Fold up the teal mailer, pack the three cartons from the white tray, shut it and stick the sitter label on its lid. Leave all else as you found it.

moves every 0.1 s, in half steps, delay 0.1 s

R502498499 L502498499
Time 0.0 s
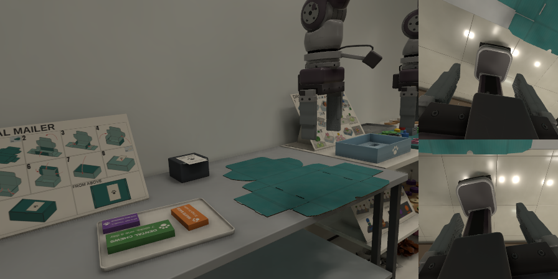C512 R621537425501600499574500567094e646419402 L552533395500600500574500567094e574422356

B504499497
B515496490
B528491482
B540487474
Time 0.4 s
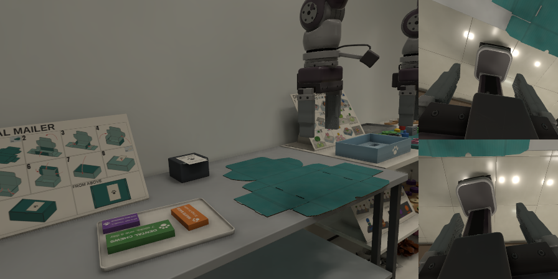C512 R622537430500600500576500565094e645419407 L551532401500600500576500565094e572422364

B550484468
B555482465
B555482464
B551483466
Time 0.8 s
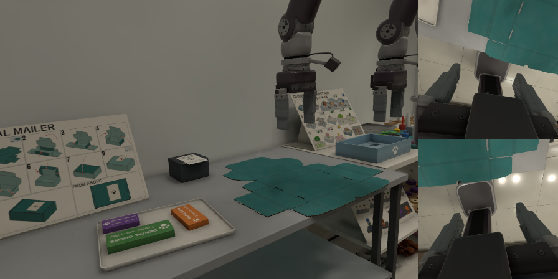C512 R621537456501600499583500556094e642419429 L548533435500600499582500557094e565422393

B543486471
B533489478
B520494487
hold
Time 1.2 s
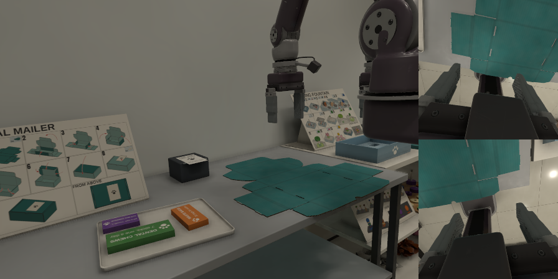C512 R623537471500600499586500551094e642419441 L549533454500600499586501551094e563422410

hold
hold
hold
hold
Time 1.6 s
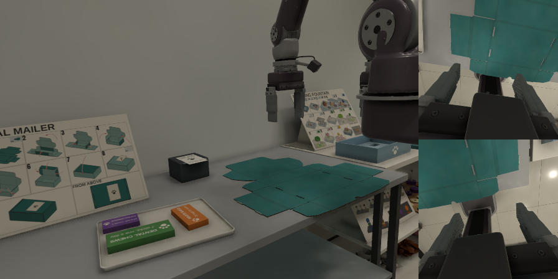C512 R623537470501600499586500551094e642419442 L549533454500600500586500551094e563422412

hold
hold
hold
E500499
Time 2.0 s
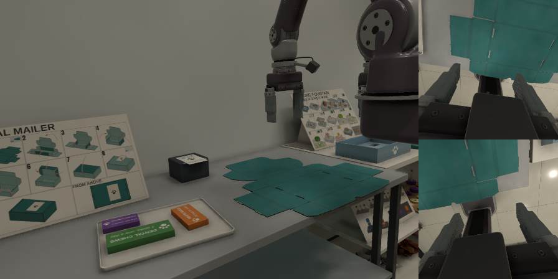C512 R623537471501600499586500551094e642419443 L548533455500600500586500551094e563422412

E498486
E495462
E492440
E491435
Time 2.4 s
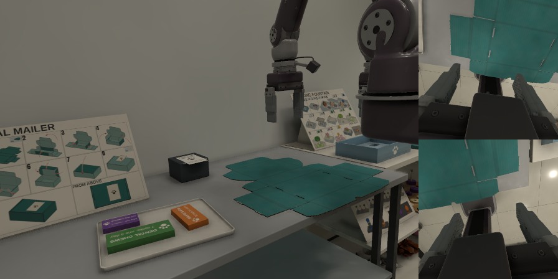C512 R623537471501600499586500551094e642419443 L548533455500600500586500551094e563422412

E494452
hold
hold
hold
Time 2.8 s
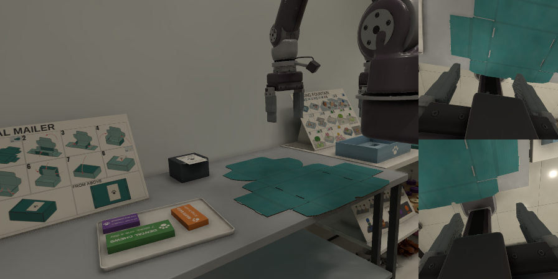C512 R623537471501600499586500551094e642419443 L548533454500600500586500551094e563422412

hold
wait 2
R476512469500544500460 L511516530500456500500
R454526440500586500460 L522532561500412500500
R450530429502600501460 L526538572500398500500
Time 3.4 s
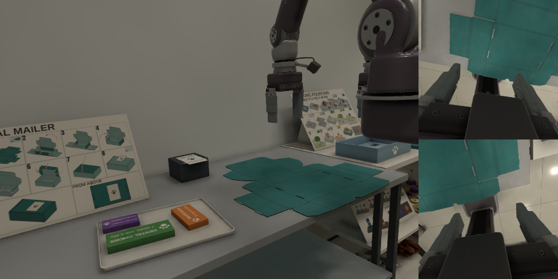C512 R620539466501600499595499530073e638420442 L550536459500600499572501569094e563426418

R456530425500604503460 L528538572503396500500
R464530419500604503460 L535538570503396500500
R471528417500602503481 L538536569503396500500
R478528415499604504500 L541536569503396500500
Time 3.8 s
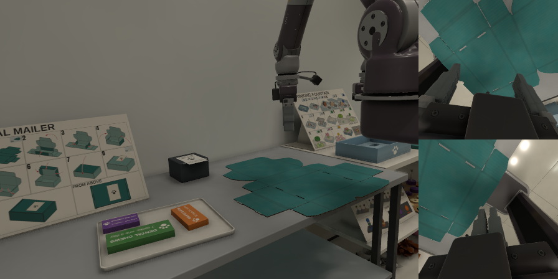C512 R610546451502600501589499455000e629423436 L557544475500600499502501600094e566437430

R484528420496596505500 L542536565503404500500
R490518450497560503500 L526522540503440500500
L510506513503478500500
hold
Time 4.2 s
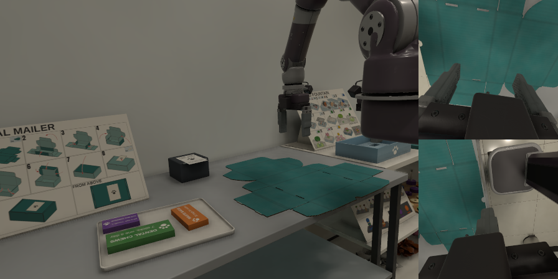C512 R607551439501600501553500415000e624426432 L563550485500600499449501586094e569444437

R501498496499500502500
hold
hold
hold
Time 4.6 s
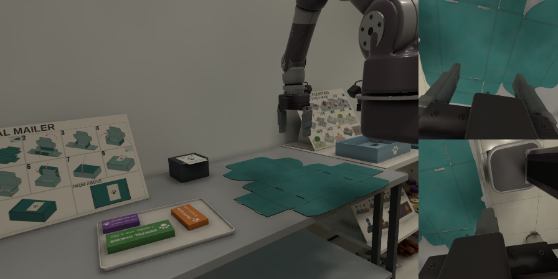C512 R607551438500600500551500414000e625426432 L564550486500600500448500586094e569444437

hold
hold
R501498496
hold
hold
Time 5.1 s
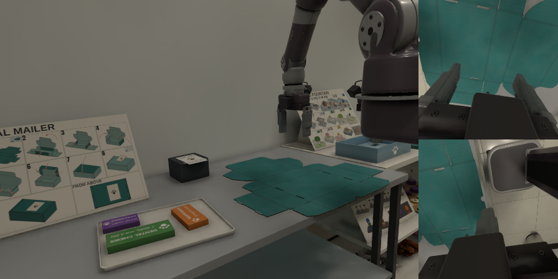C512 R607551438500600500551500414000e625426432 L563550486500600500448500586094e569444437

hold
R501502498 L501500498
R501514498e503516500 L503512497e500514500
R500530497e504532498 L501528496e500530500
R501542498e500544500 L500542497e500542500
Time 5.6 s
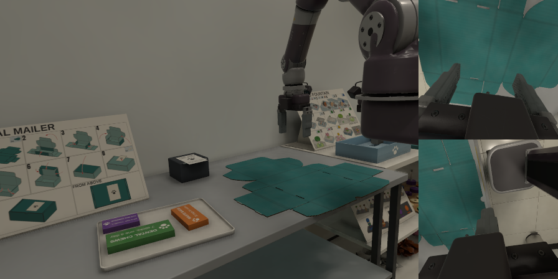C512 R607552438500600500552500414000e624427432 L564552486500600500448500586094e569445437

R501550498e492550503 L500550500e499550504
R501550498e493548502 L501550498e500548503
R500544497e499544502 L501542498e500544500
R500540497e501542498 L501540498e500542500
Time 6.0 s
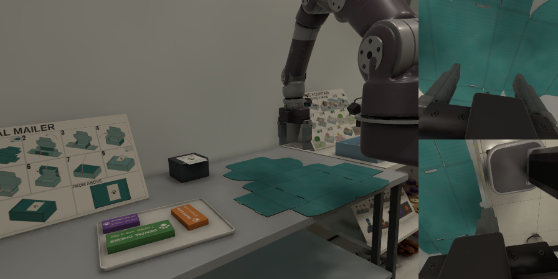C512 R607563438500600500552500414000e623438432 L564563485500600500448500586094e569455437

R501540498e503542500 L501538498e500542500
R501542498e500544500 L501540498e500544500
R501540498e503542500 L500540500e500544500
R501532498e510536498 L498532499e500538497
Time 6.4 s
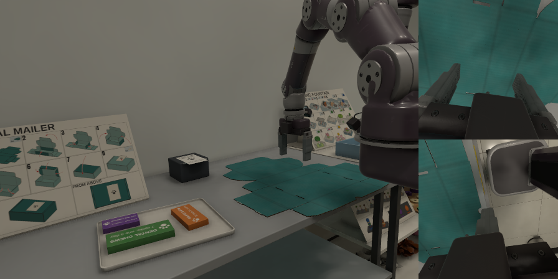C512 R607572438500600500552500414000e623447432 L564572485500600500448500586094e569465437

R501518498e510522498 L500518497e501524496
hold
hold
hold
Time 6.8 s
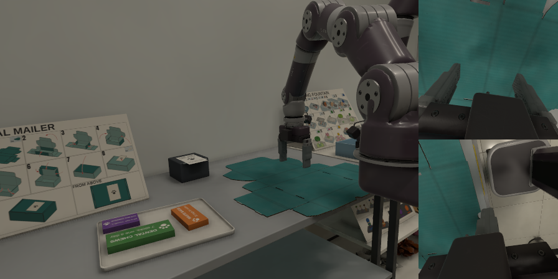C512 R607577438500600500552500414000e625452431 L564576485500600500448500586094e569470436

hold
hold
L509534487
L515566476
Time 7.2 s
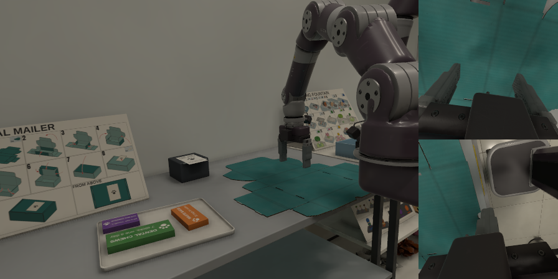C512 R607577438500600500552500414000e625452431 L564577485500600501448500586094e569471437

L513558482
L504534493
L500518497
R500498497 L501512498
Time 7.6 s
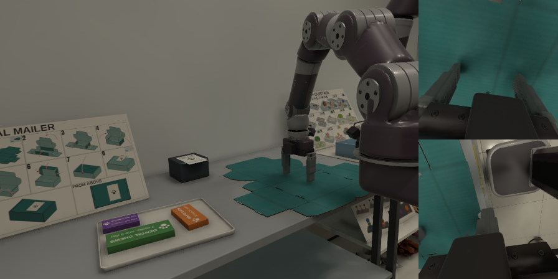C512 R607577438500600500552500414000e625452431 L566588482500600500448500586094e570476440

L501510498
L501508498
hold
hold
